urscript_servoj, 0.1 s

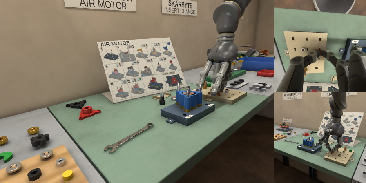R joints 61 61 36 108 -65 39 -89, 487 -232 54, 0 9 -100, 0 100 9, 0, tips 0 -11 175, 30 106 171, 0 10 177, -30 102 173. Torso joints 937. Base. Camera 180 424 250, 76 -58 -28, -62 -78 -7
servoj([1.0704, 1.0611, 0.6299, 1.8881, -1.1383, 0.6738, -1.5587])
rq_move(255)
set_thumb([0.000, -0.011, 0.175])
set_index([0.030, 0.106, 0.171])
set_middle([0.000, 0.010, 0.177])
set_ring([-0.030, 0.102, 0.173])
set_torso([0.937])
set_base([0.000, 0.000, 0.0000])

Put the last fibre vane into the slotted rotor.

servoj([1.0882, 1.0352, 0.6577, 1.9040, -1.1404, 0.7017, -1.5601])
set_thumb([0.000, 0.001, 0.170])
set_index([0.030, 0.109, 0.170])
set_middle([0.000, -0.008, 0.168])
set_ring([-0.030, 0.097, 0.176])
set_base([0.000, 0.000, -0.0001])
